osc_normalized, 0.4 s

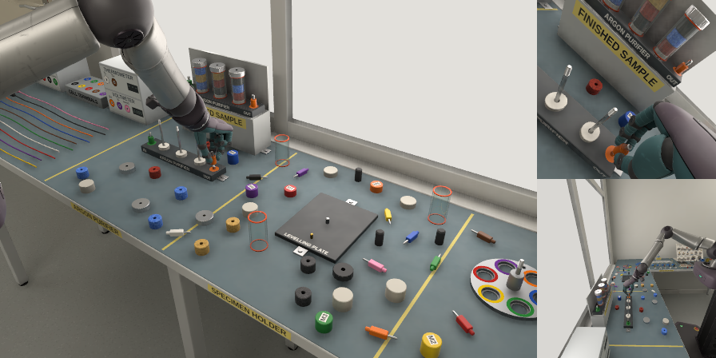R 629 104 58, 0 0 -100, 93 37 0, 8, tips 15 34 125, 24 57 126, 6 58 125, -10 43 56, -22 42 51. Base. Camera 103 -806 665, 51 66 -55, 78 -63 -4

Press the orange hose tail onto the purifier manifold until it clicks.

[0.000, 0.000, -0.060, 0.000, 0.000, 0.000, 1.00, 0.000, 0.000, 0.000, 0.000, 0.000, 0.000, 0.000, 0.000, 0.000, 0.000, 0.000, 0.000, 0.000, 0.000, 0.000, 0.000, 0.000, 0.000]
